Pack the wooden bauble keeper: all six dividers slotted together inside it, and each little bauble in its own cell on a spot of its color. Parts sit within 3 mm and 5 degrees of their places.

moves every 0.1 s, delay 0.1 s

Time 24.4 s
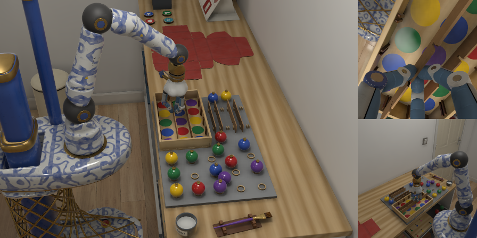C539 R494774605495600501599505515001t500490647i507504645m494504646e434665582

R500505500t499513493i496491496m506489494
R500505500
R500505500
R500506500
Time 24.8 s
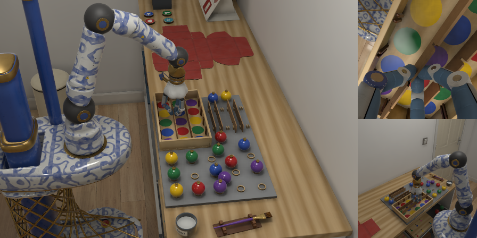C539 R494776605495600501599505515001t500490647i507504645m494504646e435666583

R500506500
R500506500
R499505500
R499505500
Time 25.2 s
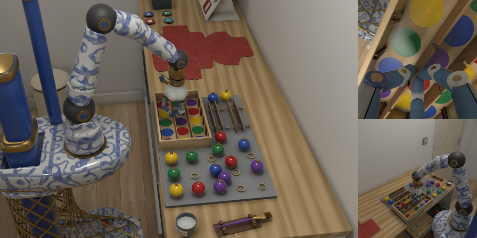C539 R494778605495600501599505516001t500490647i507504645m494504646e437666583

R500505500
R500506500
R500506500t499513493i496490496m506490495
R500505500
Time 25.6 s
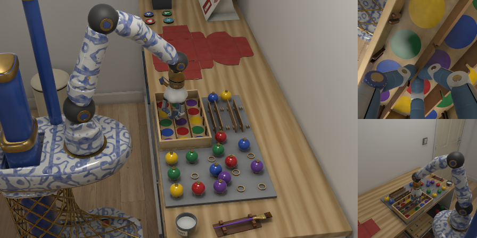C539 R494781605495600501599505516001t500490647i507504645m494504646e438667584

R500504500
R500503500
hold
hold
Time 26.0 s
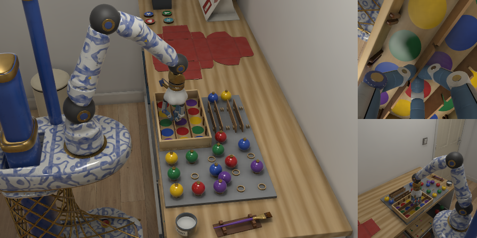C539 R494783605495600501599505516001t500490647i507504645m494504646e439667584

Rt499509495i497495497m504494496
R500500500t500502499i499498499m501498499
Rt500499500i501500500m499500500
Rt500499500i502501500m499501500
Rt500498500i502501500m498501500
Rt500498500i503501500m497501500
Rt500497499i504501500m496501500
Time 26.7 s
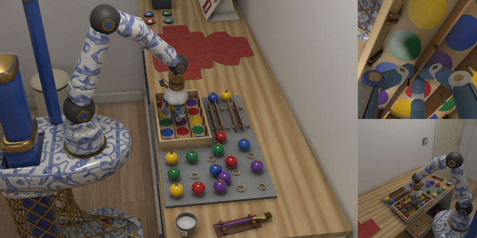C539 R494783605495600501599505516006t500487647i509506645m492505646e439667584

Ri503501500m497501500
Rt500499500
Rm498501500
R500495500t500494500i506503501m493504500
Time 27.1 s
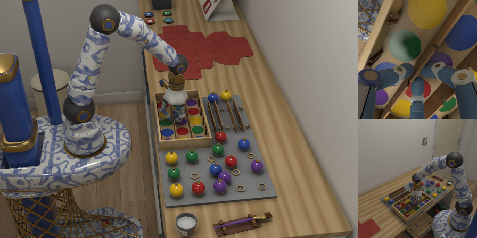C539 R494783605495600501599505516011t500485647i512507645m489506646e439667584

R500488500t500491500i508505502m491505501
R506480503
R516474509t500496500
R527476516499501499500i502501500e507504510
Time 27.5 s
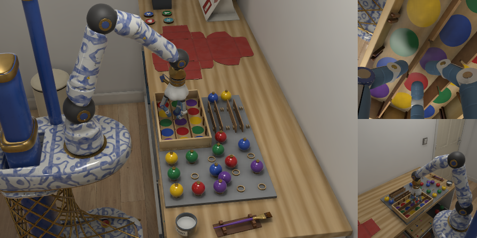C539 R495777606495600501599505515028t500477647i519511647m481511647e437667583

R536483521
R541491525500501498500
R544496526500501498500
R545500527500501498500
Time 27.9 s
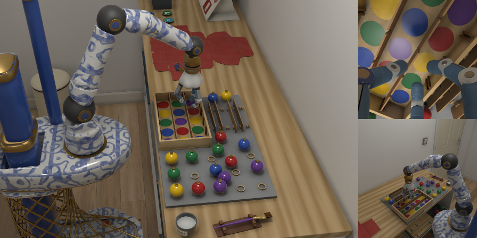C539 R511770615497600501599503514030t500477647i520512646m480511647e444670589

R544503526500501497500
R540507523
R536511521500500497500
R528514517
